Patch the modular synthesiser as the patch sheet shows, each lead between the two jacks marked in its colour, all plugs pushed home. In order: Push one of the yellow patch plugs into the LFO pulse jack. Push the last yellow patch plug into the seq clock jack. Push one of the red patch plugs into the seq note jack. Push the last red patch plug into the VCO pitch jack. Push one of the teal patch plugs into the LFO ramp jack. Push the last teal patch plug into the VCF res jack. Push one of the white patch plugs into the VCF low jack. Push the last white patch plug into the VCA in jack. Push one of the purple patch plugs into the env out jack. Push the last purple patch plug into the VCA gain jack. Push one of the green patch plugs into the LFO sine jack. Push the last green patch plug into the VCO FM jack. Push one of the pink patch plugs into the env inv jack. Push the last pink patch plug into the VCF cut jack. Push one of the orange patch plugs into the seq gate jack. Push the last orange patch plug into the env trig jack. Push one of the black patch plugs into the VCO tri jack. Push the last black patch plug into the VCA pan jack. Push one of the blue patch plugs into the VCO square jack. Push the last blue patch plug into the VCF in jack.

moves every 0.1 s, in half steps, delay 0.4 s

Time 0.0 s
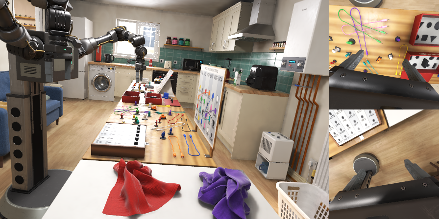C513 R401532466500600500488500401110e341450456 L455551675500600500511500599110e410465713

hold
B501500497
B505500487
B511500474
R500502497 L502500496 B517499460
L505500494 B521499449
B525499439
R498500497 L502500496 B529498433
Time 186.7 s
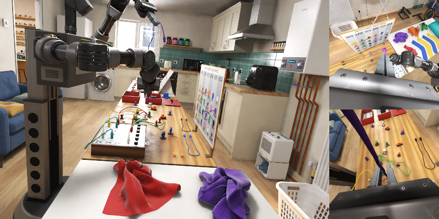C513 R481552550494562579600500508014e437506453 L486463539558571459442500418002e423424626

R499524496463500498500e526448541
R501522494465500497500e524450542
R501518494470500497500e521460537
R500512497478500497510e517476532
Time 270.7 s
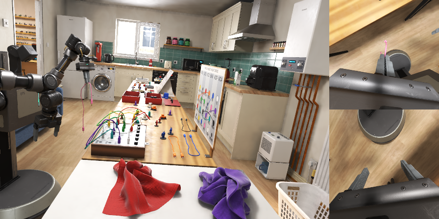C513 R360612516476596517558500582090e336534457 L378553617521597485441500420002e334496684

Re500490500 Le500492500
hold
hold
hold
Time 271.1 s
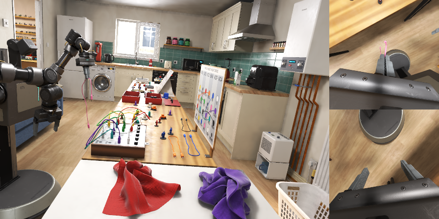C513 R360607516476596517558500582090e336527457 L378547617521597485441500420002e335489684

hold
hold
R500496500 L500496500
R500490500e500492500 L500490500e500490500
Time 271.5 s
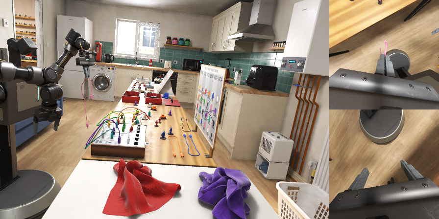C513 R360607516476596517558500582090e336527457 L378547617521597485441500420002e335489684

R500482500e500482500 L500482500e500480500
R500472500e500470500 L500472500e500470500
R500464500e500462500 L500462500e500462500
R500454500e500456500 L500454500e500456500
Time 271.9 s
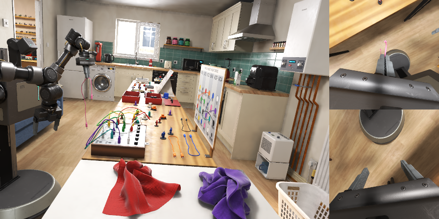C513 R360606516476596517558500582090e336527457 L378546617521597485441500420002e334489684

R500444500e497450500 L497446500e497450500
R500440500e496448501 L497442500e495448496
R500446500e497448500 L500444500e496450498
R498450501e498450501 L500448500e499452498
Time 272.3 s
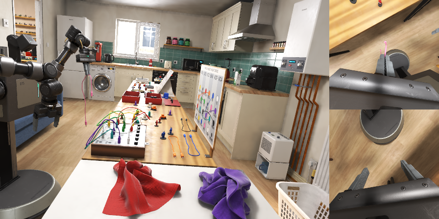C513 R360599516476596517558500582090e336520457 L378540617521597485441500420002e334482684

R498456501e500454500 L501456502e501454502
R500454500e500454500 L500454500e501454502
R500454500e500454500 L500454500e500454500
R500454500e500454500 L500452500e500454500
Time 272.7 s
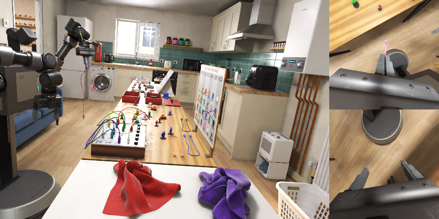C513 R360589516477596517558500582090e336510457 L378529617521597485440500420002e334472684

R500452500e500454500 L500452500e500454500
R500454500e500454500 L500454500e500454500
R500456500e500456500 L500456500e500454500
R500454500e500454500 L500454500e500454500
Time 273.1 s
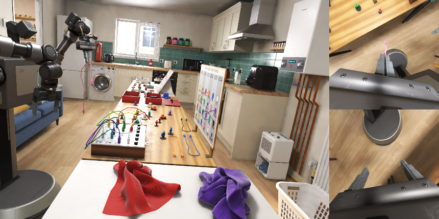C513 R360581516476596517558500582090e336503457 L378521617521597485441500420002e334466684

R500452500e500454500 L500452500e500454500
R500454500e500454500 L500454500e500454500
R498452501e500454500 L498454501e498454501
R500456500e500456500 L498454501e500454500
